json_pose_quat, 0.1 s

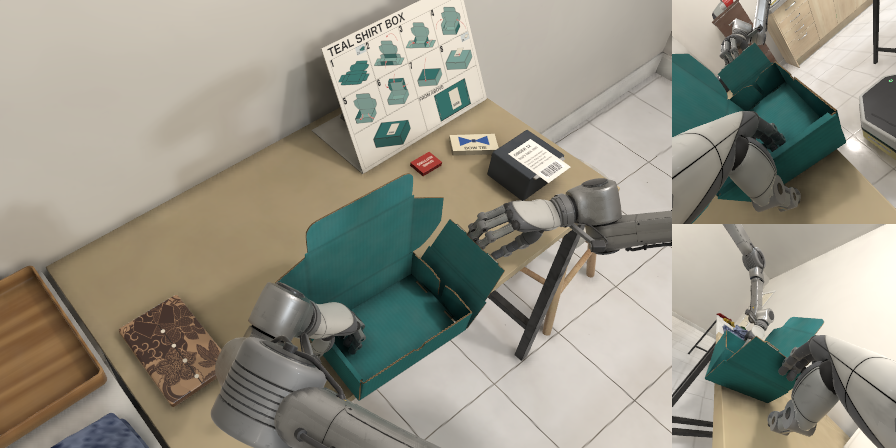R 588 -230 85, 31 61 -73, 33 65 68, 55, tips 13 15 134, 25 87 136, 7 86 135, -11 87 131. L 630 124 21, 0 7 -100, 9 99 7, 56, tips 13 -15 134, 25 -87 136, 6 -87 135, -11 -87 132. Base. Camera 151 529 1148, 49 -41 -77, -64 -77 1
{"right": {"position": [0.588, -0.230, 0.085], "rotation": [0.087, 0.215, 0.905, 0.357], "gripper": 0.055, "thumb": [0.013, 0.015, 0.134], "index": [0.025, 0.087, 0.136], "middle": [0.007, 0.086, 0.135], "ring": [-0.011, 0.087, 0.131]}, "left": {"position": [0.630, 0.124, 0.021], "rotation": [0.001, 0.043, 0.998, 0.035], "gripper": 0.056, "thumb": [0.013, -0.015, 0.134], "index": [0.025, -0.087, 0.136], "middle": [0.006, -0.087, 0.135], "ring": [-0.011, -0.087, 0.132]}, "base": [0.000, 0.000, 0.000]}

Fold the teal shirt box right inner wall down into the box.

{"right": {"position": [0.594, -0.200, 0.104], "rotation": [0.082, 0.194, 0.903, 0.376], "index": [0.024, 0.086, 0.135]}, "left": {"position": [0.631, 0.128, 0.010], "rotation": [0.003, 0.039, 0.998, 0.051], "gripper": 0.055, "thumb": [0.012, -0.015, 0.134], "index": [0.023, -0.087, 0.136], "middle": [0.006, -0.085, 0.136], "ring": [-0.011, -0.088, 0.132]}}
